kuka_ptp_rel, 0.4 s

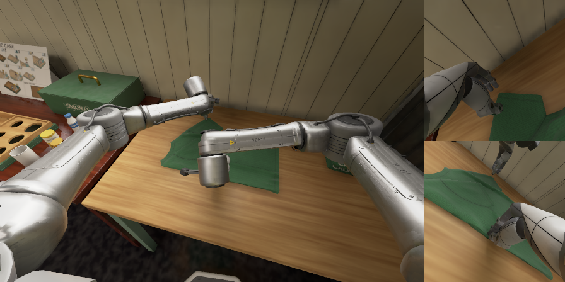R joints 74 24 -81 110 -144 97 -73, 503 38 19, 3 0 -100, 99 -13 3, 0, tips 19 50 132, 24 57 136, 6 47 133, -11 52 132. L joints 67 31 -69 69 44 -55 54, 840 114 53, 3 0 -100, -99 13 -3, 40, tips 14 -23 134, 25 -79 135, 6 -79 135, -11 -79 132. Torso joints 692. Base. Head 7 46. Camera 137 10 591, 69 8 -72, 12 -99 0

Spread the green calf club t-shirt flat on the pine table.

R: PTP_REL {A1 1.23, A2 1.23, A3 1.03, A4 1.14, A5 1.66, A6 0.47, A7 -0.43}
R: SET_thumb({thumb_x -3.9, thumb_y -8.5, thumb_z 6.8})
R: SET_index({index_x 1.5, index_y 6.6, index_z 3.2})
R: SET_middle({middle_x 1.3, middle_y 5.2, middle_z 2.1})
R: SET_ring({ring_x 0.0, ring_y 2.1, ring_z 0.0})
L: PTP_REL {A1 -0.01, A2 0.03, A3 0.01, A4 0.09, A5 -0.04, A6 -0.04, A7 0.05}
L: GRIP(39.9)
